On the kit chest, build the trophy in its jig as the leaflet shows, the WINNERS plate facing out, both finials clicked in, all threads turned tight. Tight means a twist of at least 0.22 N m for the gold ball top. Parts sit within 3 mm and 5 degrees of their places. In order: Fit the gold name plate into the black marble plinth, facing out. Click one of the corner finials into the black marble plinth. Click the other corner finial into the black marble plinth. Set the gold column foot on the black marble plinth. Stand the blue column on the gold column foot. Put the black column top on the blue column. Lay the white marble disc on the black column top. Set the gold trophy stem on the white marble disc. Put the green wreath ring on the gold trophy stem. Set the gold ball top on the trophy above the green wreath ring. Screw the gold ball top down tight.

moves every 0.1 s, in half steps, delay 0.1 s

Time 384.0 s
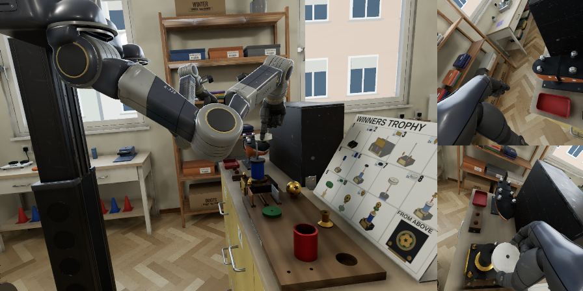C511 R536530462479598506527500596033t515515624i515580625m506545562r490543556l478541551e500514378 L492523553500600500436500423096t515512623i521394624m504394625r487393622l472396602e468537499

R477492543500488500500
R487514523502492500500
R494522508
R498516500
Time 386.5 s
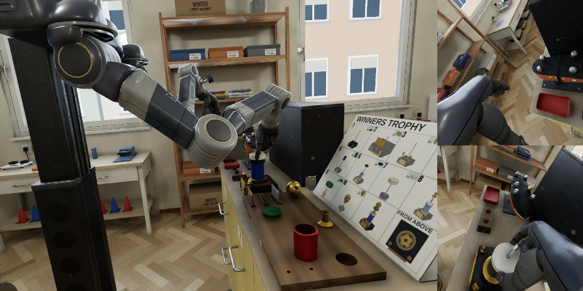C511 R534553468476597505521500598034t514514624i514581625m506545562r490543556l478541551e495522381 L492523553500600500436500424096t515512623i521394624m504394625r487393622l472396602e468537499

Rt500497500i500503500
Rt500496500i500504500
Rt500495500i500504500m500499505r500498504l500500503
Ri501502500m500499506l500499503
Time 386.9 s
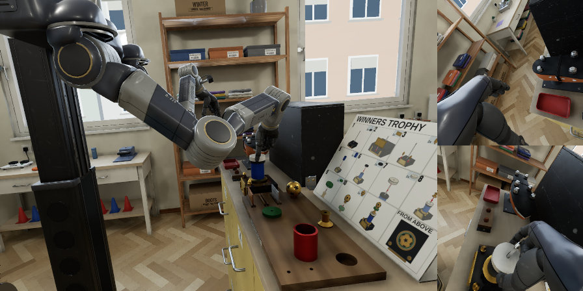C511 R534554468476597505521500598040t514510624i514585625m506545563r490543556l478541551e495522381 L492523553500600500436500423096t515512623i521394624m504394625r487393622l472396602e468537499

R498490500t501498500m500500506r500498507l501498506
R498474498m500500506
R508452496m500500506r500500504l500500503
R525432491r500500502l500500502
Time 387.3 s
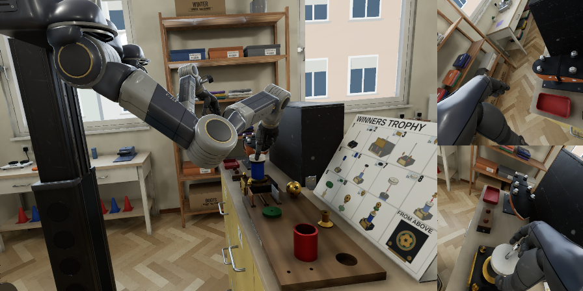C511 R534550468476597505521500598043t515508624i515586625m507544571r490541563l479539557e497520382 L492523553500600500436499424096t515512623i521394624m504394625r487393622l472396602e468537499

R534440476502504500500t500508500i500492500r500500503l500500502
R533472452500510498500t500512500i500488500
R532502428500516496500i500489500
R530522410500520496500t500502500i500497500e475522442
